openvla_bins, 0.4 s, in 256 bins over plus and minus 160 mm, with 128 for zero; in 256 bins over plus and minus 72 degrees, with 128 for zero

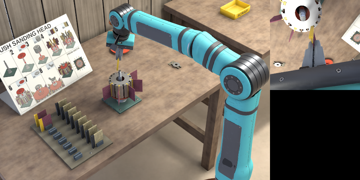R -69 -142 1731, -10 63 77, -99 -13 -2, 1. Camera 2025, -3 -76 -65

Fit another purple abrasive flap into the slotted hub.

133 129 134 128 128 127 0
